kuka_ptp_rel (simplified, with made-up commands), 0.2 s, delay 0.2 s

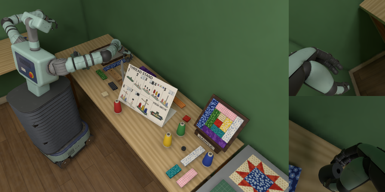R joints 94 56 -91 72 -142 78 -113, 687 -309 64, 1 0 -100, 77 -64 1, 28, tips 13 18 104, 21 59 105, 5 59 105. L joints 52 100 -46 91 109 -54 25, 547 502 151, 0 0 -100, -100 1 0, 27, tips 13 -20 105, 20 -59 106, 5 -59 105. Torso joints 175. Base. Camera -525 -1392 1287, 55 41 -72, 60 -80 1

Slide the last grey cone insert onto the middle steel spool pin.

R: PTP_REL {A1 3.23, A2 -1.37, A3 -1.21, A4 6.77, A5 -1.65, A6 6.13, A7 4.28}
R: GRIP(13.6)
L: GRIP(26.6)
